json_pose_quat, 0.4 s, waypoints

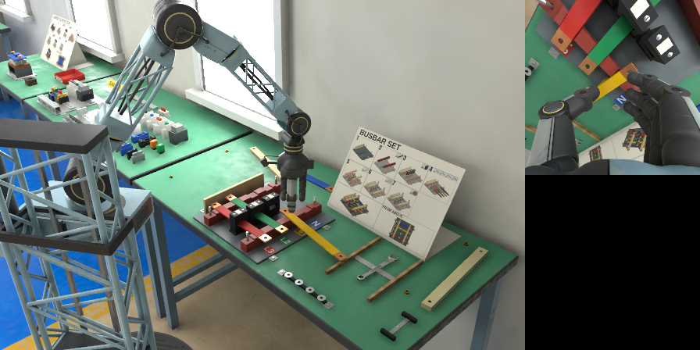R 346 -524 118, -3 2 -100, 99 14 -3, 44, tips 0 -35 176, 30 32 178, 0 32 178, -30 33 178. Base. Camera -1123 -823 1066, 84 23 -49, 24 -97 -4
{"arm": {"position": [0.346, -0.524, 0.118], "rotation": [0.020, -0.657, -0.754, 0.003], "gripper": 0.044, "thumb": [0.000, -0.035, 0.176], "index": [0.030, 0.032, 0.178], "middle": [0.000, 0.032, 0.178], "ring": [-0.030, 0.033, 0.178]}, "base": [0.000, 0.000, 0.000]}

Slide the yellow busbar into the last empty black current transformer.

{"arm": {"position": [0.302, -0.582, 0.112], "rotation": [0.023, -0.825, -0.565, -0.013], "gripper": 0.043, "index": [0.030, 0.033, 0.178]}}
